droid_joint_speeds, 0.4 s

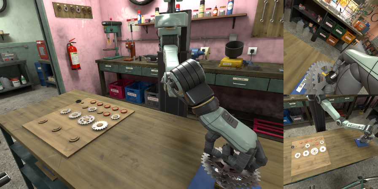R joints -16 63 52 30 -93 -47, 777 313 115, -2 1 -100, 33 95 0, 25, tips 22 26 129, 22 86 131, 8 52 83, -13 49 73. Torso joints 484. Base. Camera 1150 226 450, -86 -36 -37, -37 93 -5

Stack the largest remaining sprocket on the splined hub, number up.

[0.00, 0.00, 0.00, 0.00, 0.01, 0.00, 0.80, -0.001, -0.007, 0.003, -0.002, 0.007, 0.003, 0.000, 0.000, 0.000, 0.000, 0.000, 0.000, 0.000, 0.000, 0.000, 0.000]
